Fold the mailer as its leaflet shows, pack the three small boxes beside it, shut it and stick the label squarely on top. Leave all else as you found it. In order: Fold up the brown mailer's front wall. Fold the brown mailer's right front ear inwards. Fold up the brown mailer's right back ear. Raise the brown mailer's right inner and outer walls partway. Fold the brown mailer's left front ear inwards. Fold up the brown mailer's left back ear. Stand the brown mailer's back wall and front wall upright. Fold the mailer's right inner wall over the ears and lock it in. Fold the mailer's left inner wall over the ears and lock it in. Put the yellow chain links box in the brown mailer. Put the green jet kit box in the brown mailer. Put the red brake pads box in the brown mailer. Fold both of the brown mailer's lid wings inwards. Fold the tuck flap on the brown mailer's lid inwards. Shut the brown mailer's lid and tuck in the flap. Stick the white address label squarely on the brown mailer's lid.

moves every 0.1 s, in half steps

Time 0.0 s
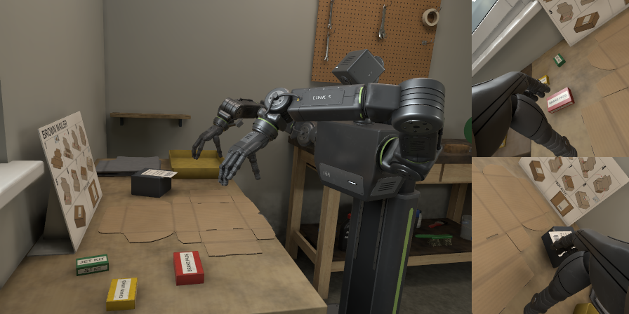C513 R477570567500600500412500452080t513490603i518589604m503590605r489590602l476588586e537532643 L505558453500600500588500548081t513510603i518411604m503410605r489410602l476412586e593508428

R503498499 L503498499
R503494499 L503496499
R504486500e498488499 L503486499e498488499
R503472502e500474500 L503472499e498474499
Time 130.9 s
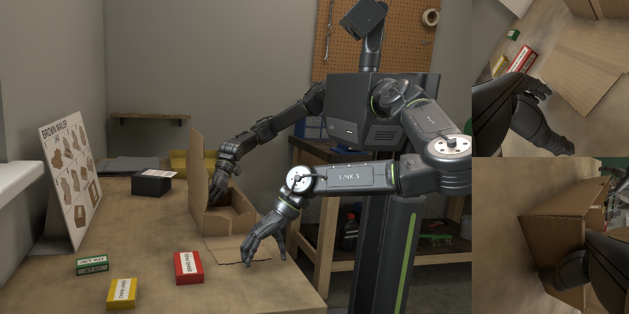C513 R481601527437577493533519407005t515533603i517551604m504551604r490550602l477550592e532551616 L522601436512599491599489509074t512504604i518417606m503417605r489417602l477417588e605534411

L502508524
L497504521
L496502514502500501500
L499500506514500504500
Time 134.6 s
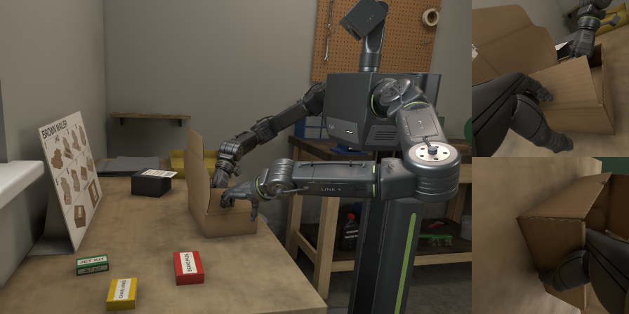C513 R481601527437577493533519408005t515533603i517551604m504551604r490550602l477550592e532551616 L507584470489592537577532444064t512500605i515428606m503420605r490419602l477419589e597538414

L469514549487532511500i503492499r500502500l499500500
L467522544482534508500t500499500i502493499m500501500l500501500
L467526541478536506500t500497500i501500500m500502500r500502500l500502501
L471528529471536506500t500492501i500505501m500502501r500503500
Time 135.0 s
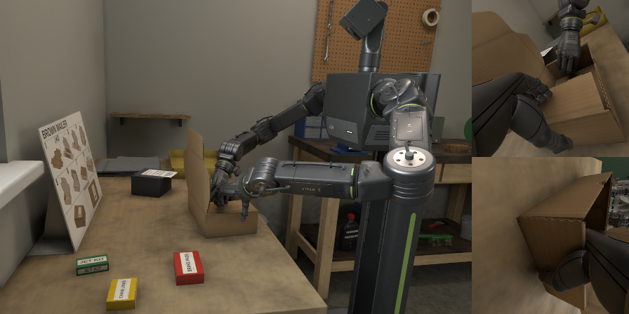C513 R481601527437577493533519407005t514533603i517551604m504551604r490550602l477550592e532551616 L502587477490595530564529429064t512499604i518421605m503423605r490421602l477422591e588542418

L474528520465534508500t501482500i500511501m500505500r500504500l499502501
L480528511462532510500t502469496i500518500m500509500
L483530506461530512500t502467492i500519498m500511499r500507500l500506501
L486530504465526512500t503459485i499521495m500513498l500506501
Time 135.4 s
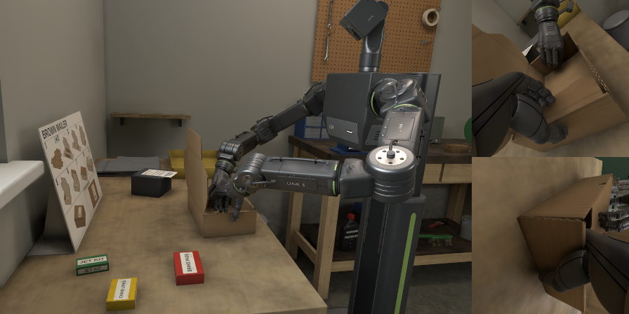C513 R481601527437577494533519407006t514532604i517550604m504550604r490550602l477550592e532551616 L499591477489599513549517414036t514484604i518437605m503433604r490427602l477427592e581543422

Rt500512496 L491534504469522514500t503463486i499517496r500505500
L495538501473520514500t505460481i499523493m500515497r500505500l500505500
L496542502476518514500r500510500l500509500
L498538499475514511500r500512500l500511500
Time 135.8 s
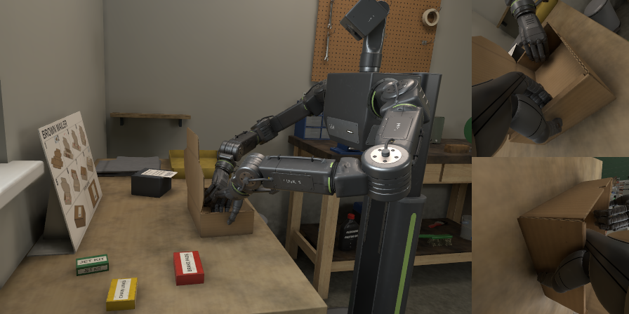C513 R481601527437577493533519408007t514530604i517549604m504550604r490550602l477550592e532551616 L498595475482598500539507408014t513473601i516448603m503446602r490436602l477435592e578542423

Rt500515495 L500534496475508506500t504469484
L503536490475504504500
L505538484477502500500
Rt500514495 L503538483482500499500
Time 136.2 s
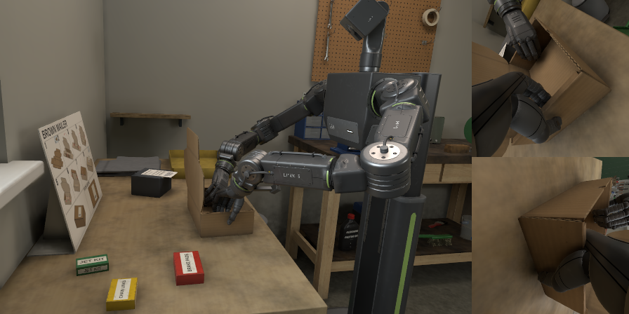C513 R481601527437577494533519407006t514531604i517550604m504550604r490550602l477550592e532551615 L499595475478597488536497407015t513471601i516445603m503443602r490443602l477441592e578541423

Rt500513495
hold
Ri500496498
Lt504472485r500504499
hold
Ri500496499 L499536486499500497500
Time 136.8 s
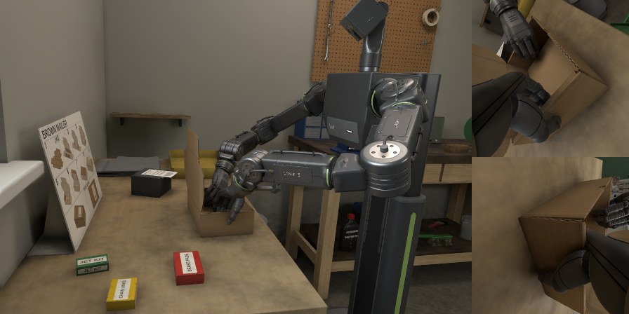C513 R481601528437577494532519407006t514531604i517550604m504550604r490550602l477550592e531551615 L499595475478597486535495407015t513470601i515444603m503442603r489443602l477441592e578541423

L500536484504500498500
L500534484507500500500
L500534484510500499500
L500534484510502499500
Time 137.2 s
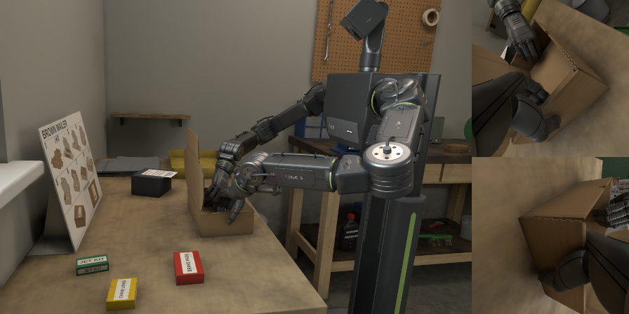C513 R481601527437577494532519407006t514531604i517550604m504550604r490550602l477550592e531551615 L499595474476597492534500406014t513469600i515443603m503442603r489443602l477441592e579541422

L499534486510502499500
L499534486507500500500
hold
L500532488
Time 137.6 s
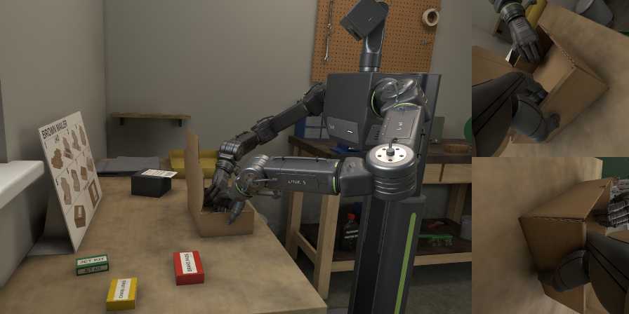C513 R481601527437577494532519407006t514531604i517550604m504550604r490550602l477550592e532551615 L499595474474597497533506406014t513468600i515442604m503441603r489442603l477441592e581542422

hold
L499532490t504475487r501506498
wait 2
L491518495490498494500t502487495i501510498m500505499r500503499
L487508499483500493500t500500499i500501500m500501500r499500500
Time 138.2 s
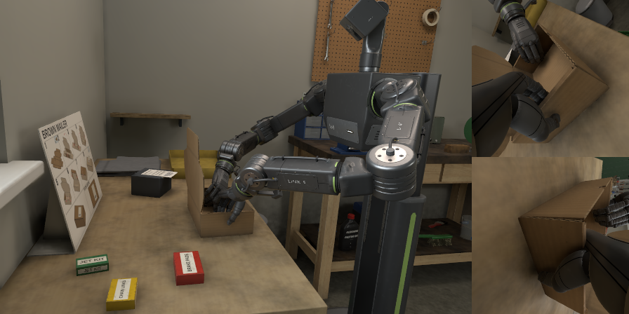C513 R481601527437577494532519407006t514531604i517550604m504550604r490550602l477550592e532551615 L499595474475597495533504406015t514468600i516441604m503441603r490442602l477441592e581542422

L486512501482500492500t500501500i500499500m500499500r500499500l500499500
L487518499485498494500t499501500i500499500m500498500r500498500l500498500
L493522500
R501512498t500514495i500497499 L498524499492496498500t499500500i500501500m500499500r500498500l500498500e490498506
